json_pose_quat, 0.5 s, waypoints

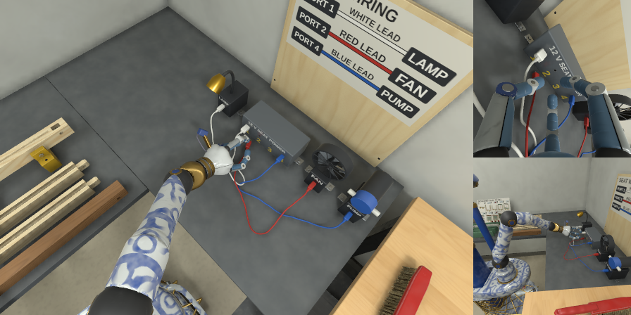R 670 194 66, 93 -2 -37, 16 -88 45, 30, tips 0 -23 146, 20 12 146, -19 12 147. Base. Camera 340 -65 826, 34 29 -90, 71 -70 4
{"arm": {"position": [0.670, 0.194, 0.066], "rotation": [0.146, 0.803, 0.197, 0.543], "gripper": 0.030, "thumb": [0.000, -0.023, 0.146], "index": [0.020, 0.012, 0.146], "middle": [-0.019, 0.012, 0.147]}, "base": [0.000, 0.000, 0.000]}

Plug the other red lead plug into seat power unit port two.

{"arm": {"position": [0.619, 0.195, 0.105], "thumb": [0.000, -0.024, 0.146], "index": [0.021, 0.012, 0.147]}}
